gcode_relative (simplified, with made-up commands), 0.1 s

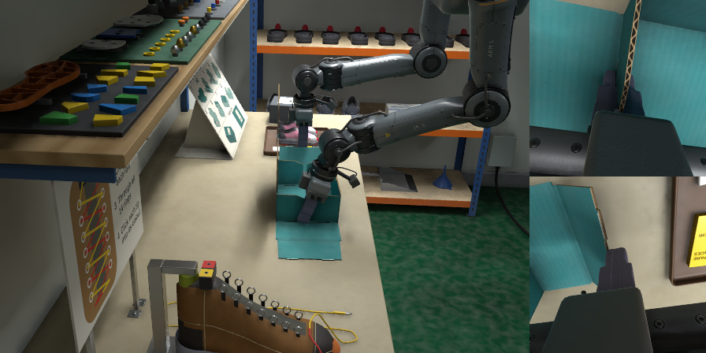R 400 -211 78, 0 -2 -100, 9 -100 2, 0. L 374 159 19, 32 2 -95, 8 -100 0, 7. Base. Camera 329 1507 739, 10 -91 -41, -99 -12 1

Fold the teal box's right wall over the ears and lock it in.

T1 G91 G1 X-0.7 Y8.4 Z-0.8 A0.0 B0.0 C0.0 S0.2
T2 G91 G1 X0.0 Y0.0 Z0.0 A0.0 B0.0 C0.0 S0.0
